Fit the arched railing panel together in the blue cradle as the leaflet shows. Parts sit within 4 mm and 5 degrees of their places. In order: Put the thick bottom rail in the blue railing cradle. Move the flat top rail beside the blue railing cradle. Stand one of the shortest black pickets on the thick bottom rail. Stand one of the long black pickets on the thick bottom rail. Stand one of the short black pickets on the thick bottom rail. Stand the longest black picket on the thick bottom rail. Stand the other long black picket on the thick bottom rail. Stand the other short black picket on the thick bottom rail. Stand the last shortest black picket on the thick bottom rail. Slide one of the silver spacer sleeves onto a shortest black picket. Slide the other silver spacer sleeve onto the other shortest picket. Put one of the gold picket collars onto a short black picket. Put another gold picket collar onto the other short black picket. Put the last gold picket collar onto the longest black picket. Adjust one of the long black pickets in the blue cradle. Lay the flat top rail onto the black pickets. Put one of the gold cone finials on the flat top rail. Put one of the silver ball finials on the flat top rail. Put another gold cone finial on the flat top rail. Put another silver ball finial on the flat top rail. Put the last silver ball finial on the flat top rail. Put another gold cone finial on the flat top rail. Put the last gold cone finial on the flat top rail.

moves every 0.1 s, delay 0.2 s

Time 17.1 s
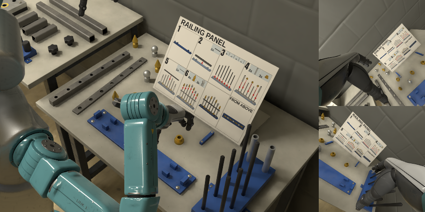C547 R505710422500600500576500565096t515488623i521606624m504606625e483703347 L455663508500600500424500434096t515512623i521394624m504394625e380648526

hold
L500501501500501500500
L498505503498503501500
L496510507495508502500
L493517511492513502500e496522530
L489522516490517501500e493532540
L484526521489519500500e488540545
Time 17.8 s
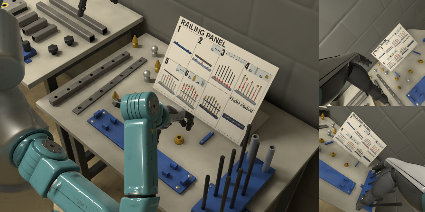C547 R505710422500600500576500565096t515488623i521606624m504606625e483703347 L454666509498600495419496441096t515512623i521394624m504394625e379652533

L479527524489520499500e481546545
L475528526490520496500e476550542
L473528527492517495500e471551537
L471527526494514494500e469549529
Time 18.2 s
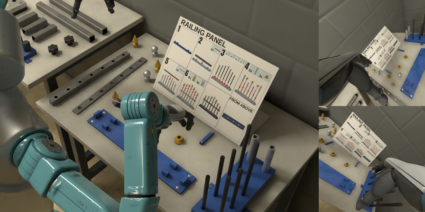C547 R505709422500600500576500565096t515488623i521606624m504606625e483703347 L446677518496598481406490466096t515512623i521394624m504394625e372671552

L472524522496511494500e469542521
L476521518498508495500e473533514
L482515513499506496500e479523508
L488510508500503498500e487513504
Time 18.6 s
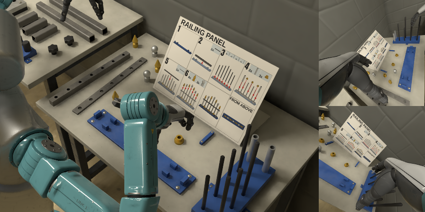C547 R505709422500600500576500565096t515488623i521606624m504606625e483703347 L435688528501597474401497485096t515512623i521394624m504394625e359689562

hold
hold
L500500500
hold
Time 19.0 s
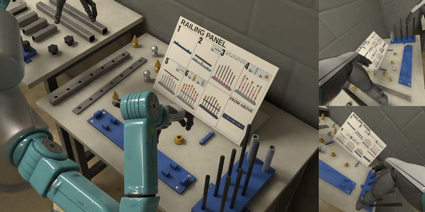C547 R505710422500600500576500565096t515488623i521606624m504606625e483703347 L431691531503597474401500489096t515512623i521394624m504394625e355692563

hold
R500500501
R503502506501497502500
R507505516503491504500e510511512
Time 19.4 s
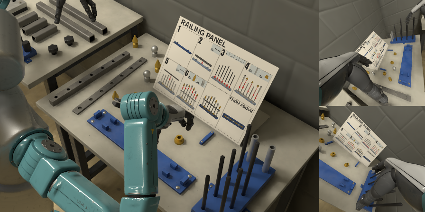C547 R505710422500600500576500565096t515488623i521606624m504606625e483704347 L431691531503597474401500489096t515512623i521394624m504394625e355692563

R510508528505485506500e516516522
R510508536506482506500e520520530
R508507537505483505500e519516531
R505505527503487502500e512509522
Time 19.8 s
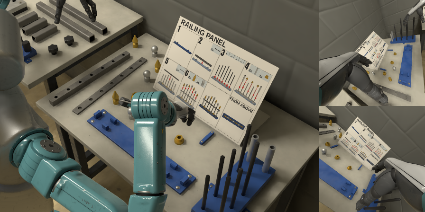C547 R508711428494600503567501574096t515488623i521606624m504606625e487708352 L431691531503597474401500489096t515512623i521394624m504394625e355692563

R501502514
R500500504501498500500
R500500500
hold
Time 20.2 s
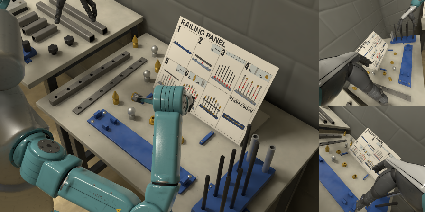C547 R510713440489599507552500585096t515488623i521606624m504606625e493713362 L431691531503597474401500489096t515512623i521394624m504394625e355692563

hold
R499498499 L500498500
R499491499e499494501 L499491499e507500498
R499482499e498486502 L498482498501500499500e511496496
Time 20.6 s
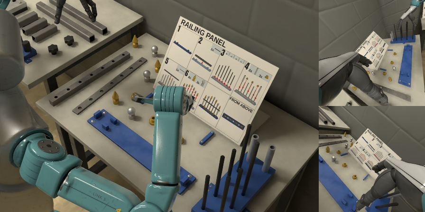C547 R510713440489599507552500585096t515488623i521606624m504606625e493713362 L431691531503597474401500489096t515512623i521394624m504394625e355692563

R499475499e498481504 L498475498e511489494
R499474499e499481506 L500474500e510486493
R501477501e499482506 L502477501e510485492
R502483501e497483503 L502483501e507488493
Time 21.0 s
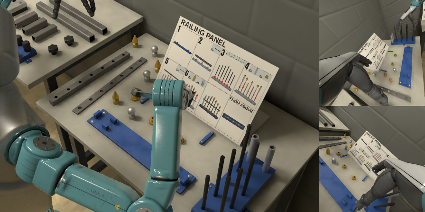C547 R509705439489599507552500585096t515488623i521606624m504606625e492706364 L430682530504597475401501489096t515512623i521394624m504394625e360688560

R501491501e496488501 L501491501500500501500e505494495
R501498501 L501499501e504500497
hold
L501501501
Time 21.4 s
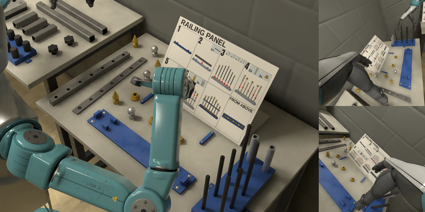C547 R509699440489599507552500585096t515488623i521606624m504606625e491701364 L431676530503597475401500489096t515512623i521394624m504394625e362685558

hold
hold
B500500501
B499498506
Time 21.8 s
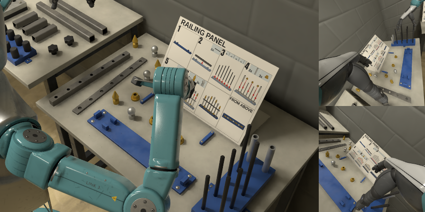C547 R510699440489599507552500585096t515488623i521606624m504606625e491701364 L431677531503597475401500489096t515512623i521394624m504394625e362686558

B498495515
B497491526
B496487537
B495484546
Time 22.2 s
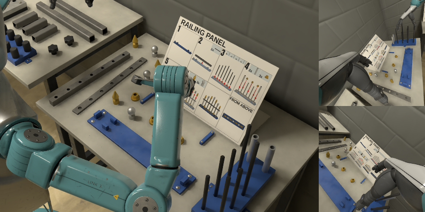C547 R510699442489599507550500586096t515488623i521606624m504606625e493701366 L429677531503597475401500487096t515512623i521394624m504394625e360686557

B494482554
B494479561
B493477567
B493475572
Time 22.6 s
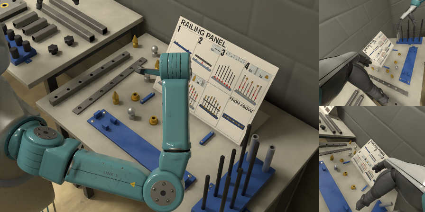C547 R509699455488599505538500592096t515488623i521606624m504606625e502701378 L417677532507597476403500474096t515512623i521394624m504394625e345686549

B492474575
B492473577
B493473578
B493474578
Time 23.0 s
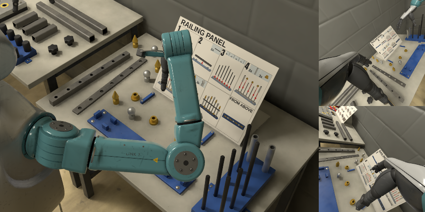C547 R503699478487599502514500599096t515488623i521606624m504606625e517701405 L394677531513597478413500451096t515512623i521394624m504394625e318686526

B493474576
B493475572
B493477567
B493480560
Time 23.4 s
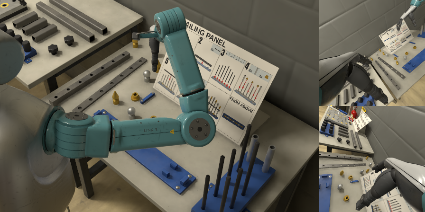C547 R492699498487599499491500600096t515488623i521606624m504606625e523701430 L374677524517597481427500432096t515512623i521394624m504394625e301686502

B494482553
B495485545
B496488536
B497491526
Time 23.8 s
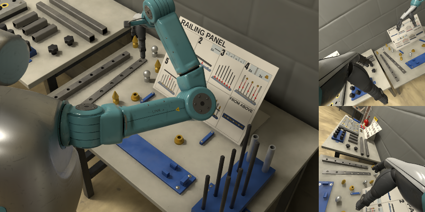C547 R482699510487599497475500597096t515488623i521606624m504606625e523701444 L362677516520597485439500421096t515512623i521394624m504394625e294686486

B499495516
hold
hold
hold
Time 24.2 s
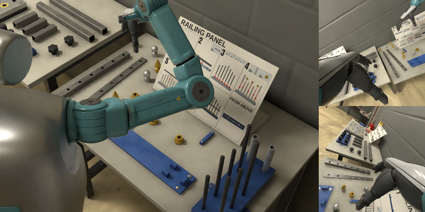C547 R476699516488599496466500594096t515488623i521606624m504606625e523701454 L355677512521597486446500416096t515512623i521394624m504394625e291686476

hold
hold
hold
Ri501500500m501500500
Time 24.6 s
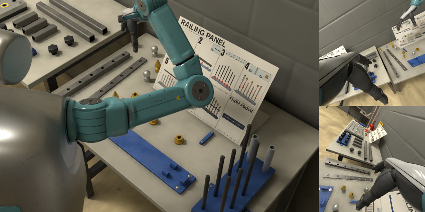C547 R476699516488599496467500594096t515488623i523605624m505606625e523701454 L355677512521597486446500416096t515512623i521394624m504394625e291686476

Ri502500500m502500500
Ri502500500
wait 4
R497506505500499500500t500503501i500494501m500497500 L509504506500496500500t500497501i500503501m500503500
R494514511500497499500t500508501i500488501m500491500 L519508513500492500500t500492501i500508501m500509500
R490524519500495499500t500511501i501486501m500488500 L531512520500487500500t500488501i500511501m500512500
R487531524501494498500t500512500i501488500m500488500 L538516525500483500500t500488500i500512500m500512500
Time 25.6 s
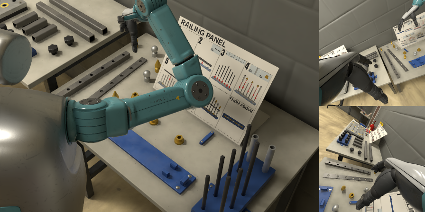C547 R474702518488599496465500594094t515492624i523598626m506602625e522702455 L359678514522597487450500413095t515508624i521399625m504398625e293686477

R484534527502493498500t500511500i500489500m500488500 L542521526500480500500t500489500i500511500m500512500
R483535529501493498500t500512500i500489500m501488500 L542525524501480499500t500488500i500511500m500512500
R483535529501493498500t500513500i500489500m501488500 L541529520501480499500t500487500i500511500m500512500
R483536529502493498500t500512500i500494500m500488500 L539534516501480500500t500488500i500511500m500512500
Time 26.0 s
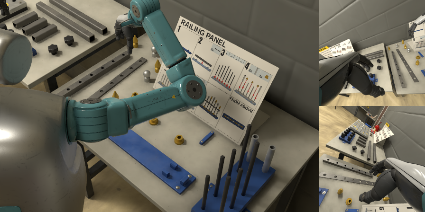C547 R468715529491599495456500590063t515507624i524583626m506586625e516709461 L376687525525597493475499403064t515493624i521414626m504414625e304686484

R484536529502493498500t500510500i500495500m500495500 L538539513501480500500t500499500i500501500m500501500
R484536529502493498500t500503500i500496500m500495500 L537542511501480500500t500490499i500507499m500503499
R483535529502493498500t500502500 L535544509500480500500t500498500i500505500m500504500e533513508
R483535529502493498500t500502500i500498500 L533546506500480500500t500497500e531506506
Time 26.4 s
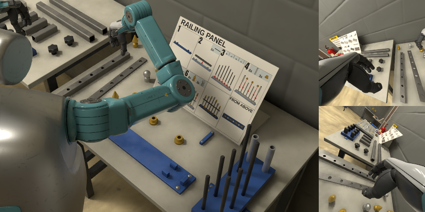C547 R462731541494600496447500585042t515519625i524575626m507576625e509715468 L392702531525597501504500400046t515483624i521422625m504422625e318691489

R483535529502493498500t500508499i499496499m500496499 L531548505501480499500t500495500i500504500m500502500e531508505
R483535529502493498500t500501500i500501500m500499500 L528549504501480499500t501484497i500510498m500504499e534516503
R483534530502493499500i500501500 L523551502500480500500t499500500i500499500m500501500e535522500
R483533530502493499500 L519551500500480500500t499505501e533524497
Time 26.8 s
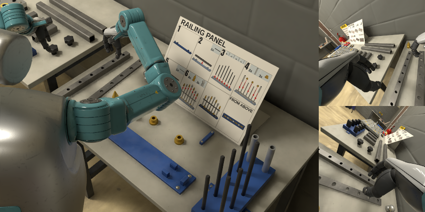C547 R455746553498600497438501579034t515523624i523571625m507572625e498720475 L405722533525597508532500405030t516474624i521431625m504427625e332695491

R483534527502493498500m500501500 L513554498501480500500e528526496
R484533525502494498500 L507556496501481500500m500499500e523518496
R489528519502495499500 L503556495500482500500e519515495
R494519511 L501552495500484500500e517519493
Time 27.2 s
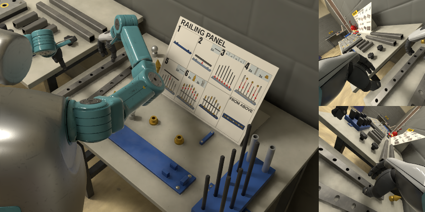C547 R448760565500600499430501572038t515521624i524573625m507573625e485721482 L411745533521597515558500418037t515479625i521427625m504427625e344705489

R498511505501499500500 L500544496500489500500e513521493
R499504502 L500532498500494500500
L500517499500497500500
hold
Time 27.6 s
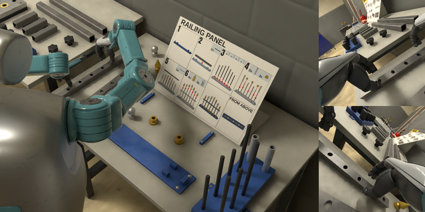C547 R446766568500600500429500570038t515521624i524573625m507573625e481721484 L411762532518597518570500429037t514479625i521427625m504427625e349711487

hold
hold
R500509500 L499509501
R501519501 L499519501
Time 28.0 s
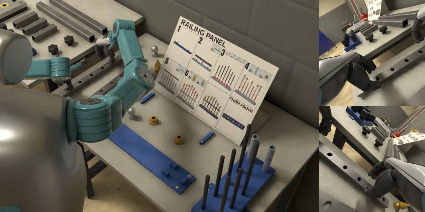C547 R446765568500600500429500570038t515521624i524573625m507573625e481721484 L411765532518597518572500430037t514479625i521427625m504427625e350713486

R500524501 L500523500
R500520501 L501521500500500499500
R500512500 L500512500
R500505500
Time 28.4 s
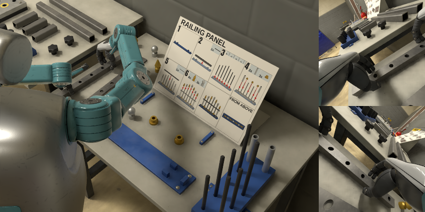C547 R446773568500600500429500570038t515521624i524573625m507573625e479723484 L411772532518597518572500430037t514479625i521427625m504427625e351716485

L500501500
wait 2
Rt500505500i500495500m500495500 Lt501493500i500505500m500504501
hold
Rt500505500i500495500m500495500 Lt500493500i500506500m500504501
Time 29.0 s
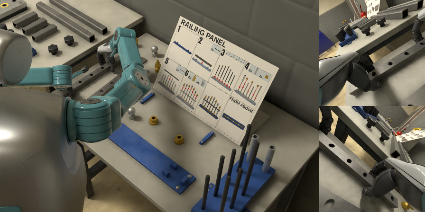C547 R446775568500600500429500570038t515521624i524573625m507573625e478723484 L411774532518597519572500430037t515479625i521427625m504427625e351718484

Rt500505500i500495500m500495500 Lt500494500i500506500m500505500
Rt500505500i500495500m500495500 Lt500500499i500506500m500505500
Rt500505500i500495500m500495500 Li500506500m500505500
Rt500500499i500499500m500495500 Li500501500m500505500
